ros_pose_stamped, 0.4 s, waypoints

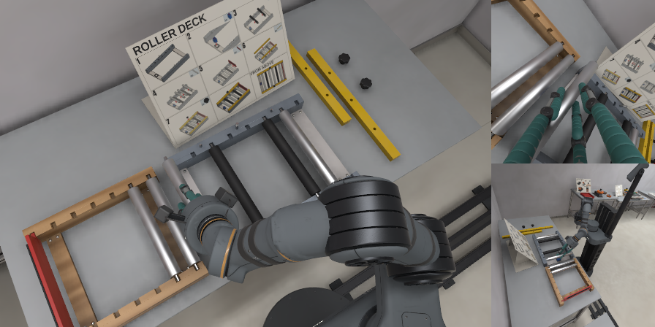R 525 206 963, 65 2 -76, 76 2 65, 35. Base. Camera 252 252 1783, 32 -23 -92, -49 -87 5
pose: {position: {x: 0.5250, y: 0.2062, z: 0.9631}, orientation: {x: 0.656, y: 0.672, z: 0.250, w: 0.238}}
gripper: {position: 0.0352}
base: {forward: 0.0000, left: 0.0000, turn_left: 0.000}

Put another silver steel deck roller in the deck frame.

pose: {position: {x: 0.5279, y: 0.0575, z: 0.9636}, orientation: {x: 0.657, y: 0.671, z: 0.246, w: 0.239}}
gripper: {position: 0.0003}
base: {forward: 0.0000, left: -0.0001, turn_left: 0.000}
